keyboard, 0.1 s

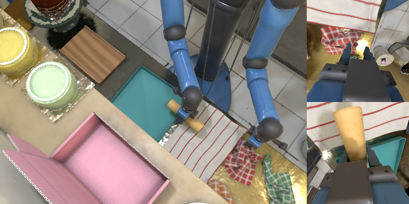R 82 1175 331, -9 99 -8, -67 -12 -73, 52. L 370 1156 212, 0 100 0, 68 1 73, 40. Base. Camera 2078, -5 94 33, 100 5 0

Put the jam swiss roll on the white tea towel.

R> d12 f4 s10 x2
